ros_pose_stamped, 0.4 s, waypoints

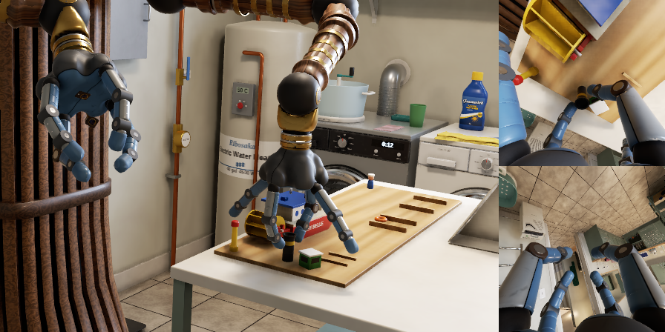R 566 -543 279, 63 -39 -67, 74 3 68, 56, tips 0 -38 179, 38 0 179, 0 38 179, -38 0 179. L 638 -77 57, 0 0 -100, 18 98 0, 36, tips 0 28 178, 146 0 157, 0 -28 179, -146 0 157. Base. Camera 1259 -1305 498, -49 84 -22, 86 52 6
right_pose: {position: {x: 0.5658, y: -0.5435, z: 0.2787}, orientation: {x: 0.686, y: 0.603, z: 0.117, w: 0.390}}
right_gripper: {position: 0.0565}
right_thumb: {thumb_x: 0.0000, thumb_y: -0.0383, thumb_z: 0.1792}
right_index: {index_x: 0.0378, index_y: -0.0001, index_z: 0.1788}
right_middle: {middle_x: 0.0003, middle_y: 0.0378, middle_z: 0.1786}
right_ring: {ring_x: -0.0377, ring_y: -0.0002, ring_z: 0.1791}
left_pose: {position: {x: 0.6384, y: -0.0768, z: 0.0572}, orientation: {x: -0.089, y: -0.996, z: -0.001, w: 0.000}}
left_gripper: {position: 0.0358}
left_thumb: {thumb_x: 0.0000, thumb_y: 0.0278, thumb_z: 0.1785}
left_index: {index_x: 0.1460, index_y: 0.0000, index_z: 0.1573}
left_middle: {middle_x: 0.0002, middle_y: -0.0276, middle_z: 0.1788}
left_ring: {ring_x: -0.1458, ring_y: 0.0000, ring_z: 0.1573}
base: {forward: 0.0000, left: 0.0000, turn_left: 0.000}

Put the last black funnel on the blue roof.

right_pose: {position: {x: 0.5656, y: -0.5432, z: 0.2786}, orientation: {x: 0.686, y: 0.603, z: 0.117, w: 0.390}}
right_gripper: {position: 0.0563}
right_thumb: {thumb_x: 0.0000, thumb_y: -0.0382, thumb_z: 0.1792}
right_index: {index_x: 0.0378, index_y: 0.0000, index_z: 0.1787}
right_middle: {middle_x: 0.0003, middle_y: 0.0379, middle_z: 0.1786}
right_ring: {ring_x: -0.0375, ring_y: -0.0002, ring_z: 0.1791}
left_pose: {position: {x: 0.6388, y: -0.0767, z: 0.0575}, orientation: {x: -0.089, y: -0.996, z: -0.001, w: 0.000}}
left_gripper: {position: 0.0307}
left_thumb: {thumb_x: 0.0000, thumb_y: 0.0248, thumb_z: 0.1785}
left_index: {index_x: 0.1459, index_y: 0.0000, index_z: 0.1577}
left_middle: {middle_x: 0.0002, middle_y: -0.0236, middle_z: 0.1788}
left_ring: {ring_x: -0.1455, ring_y: 0.0000, ring_z: 0.1576}
base: {forward: 0.0000, left: -0.0001, turn_left: 0.000}
